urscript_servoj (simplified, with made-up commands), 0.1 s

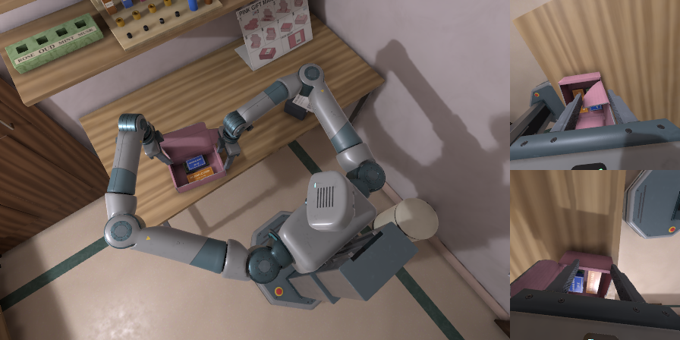R joints 101 15 -93 107 -85 71 17, 530 88 80, 7 27 -96, -97 25 0, 76. L joints 105 44 -90 85 -73 97 -62, 650 280 163, -4 -14 -99, 97 -26 -1, 62. Torso joints 531. Base. Camera 41 302 1205, 30 -24 -92, -61 -79 1
right: servoj([1.7623, 0.2616, -1.6299, 1.8667, -1.4796, 1.2410, 0.2901])
right: rq_move(103)
left: servoj([1.8313, 0.7603, -1.5769, 1.4762, -1.2674, 1.6984, -1.0781])
left: rq_move(131)
set_torso([0.531])
set_base([0.000, 0.000, 0.0000])

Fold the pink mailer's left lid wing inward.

right: servoj([1.7533, 0.2518, -1.6444, 1.8599, -1.4858, 1.2444, 0.2908])
left: servoj([1.8313, 0.7635, -1.5776, 1.4725, -1.2687, 1.7022, -1.0848])
set_base([0.000, 0.000, -0.0001])
